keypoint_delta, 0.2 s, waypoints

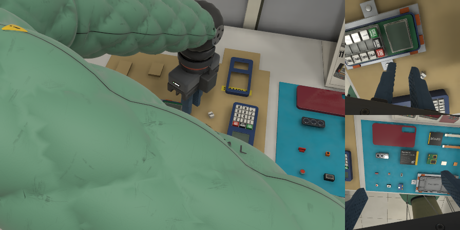R 424 348 530, 0 100 0, 100 0 8, 110. L 52 592 524, 0 100 1, 64 0 76, 21. Base. Camera 1458, 1 77 64, 100 -2 0

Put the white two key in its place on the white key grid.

R501500500499499500499500500 L519500506485500508514500492 B500500500
